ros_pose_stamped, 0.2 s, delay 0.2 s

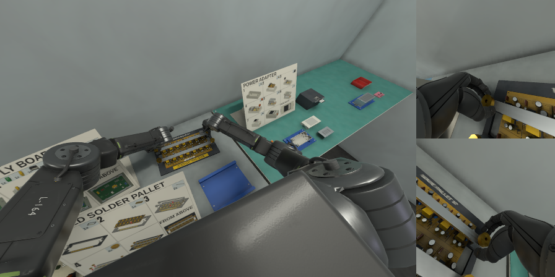R 576 -224 846, -1 -1 -100, 100 -2 -1, 33, tips 12 17 104, 20 62 105, 5 62 105, -8 33 51, -18 34 46. L 574 77 848, 1 0 -100, -64 -77 -1, 20, tips 13 -23 104, 20 -55 105, 5 -56 105, -8 -34 51, -18 -34 46. Base. Camera 119 -31 1498, 52 -22 -83, -40 -92 0
right_pose: {position: {x: 0.5759, y: -0.2240, z: 0.8457}, orientation: {x: 0.714, y: 0.700, z: -0.009, w: 0.000}}
right_gripper: {position: 0.0328}
right_thumb: {thumb_x: 0.0125, thumb_y: 0.0167, thumb_z: 0.1042}
right_index: {index_x: 0.0199, index_y: 0.0621, index_z: 0.1047}
right_middle: {middle_x: 0.0051, middle_y: 0.0622, middle_z: 0.1047}
right_ring: {ring_x: -0.0083, ring_y: 0.0334, ring_z: 0.0505}
right_little: {little_x: -0.0181, little_y: 0.0336, little_z: 0.0459}
left_pose: {position: {x: 0.5738, y: 0.0766, z: 0.8483}, orientation: {x: -0.941, y: 0.337, z: -0.003, w: 0.002}}
left_gripper: {position: 0.0196}
left_thumb: {thumb_x: 0.0125, thumb_y: -0.0233, thumb_z: 0.1042}
left_index: {index_x: 0.0200, index_y: -0.0550, index_z: 0.1046}
left_middle: {middle_x: 0.0055, middle_y: -0.0560, middle_z: 0.1048}
left_ring: {ring_x: -0.0082, ring_y: -0.0337, ring_z: 0.0514}
left_little: {little_x: -0.0176, little_y: -0.0339, little_z: 0.0461}
base: {forward: 0.0000, left: 0.0000, turn_left: 0.000}

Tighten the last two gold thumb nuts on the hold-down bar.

right_pose: {position: {x: 0.5768, y: -0.2270, z: 0.8474}, orientation: {x: 0.309, y: 0.951, z: -0.001, w: 0.002}}
right_gripper: {position: 0.0340}
right_thumb: {thumb_x: 0.0125, thumb_y: 0.0159, thumb_z: 0.1042}
right_index: {index_x: 0.0199, index_y: 0.0626, index_z: 0.1047}
right_middle: {middle_x: 0.0051, middle_y: 0.0624, middle_z: 0.1047}
right_ring: {ring_x: -0.0083, ring_y: 0.0338, ring_z: 0.0539}
right_little: {little_x: -0.0181, little_y: 0.0336, little_z: 0.0489}
left_pose: {position: {x: 0.5713, y: 0.0787, z: 0.8481}, orientation: {x: -0.659, y: 0.752, z: -0.002, w: 0.001}}
left_gripper: {position: 0.0046}
left_thumb: {thumb_x: 0.0133, thumb_y: -0.0352, thumb_z: 0.1011}
left_index: {index_x: 0.0189, index_y: -0.0502, index_z: 0.1035}
left_middle: {middle_x: 0.0055, middle_y: -0.0499, middle_z: 0.1026}
left_ring: {ring_x: -0.0082, ring_y: -0.0337, ring_z: 0.0494}
left_little: {little_x: -0.0178, little_y: -0.0337, little_z: 0.0434}
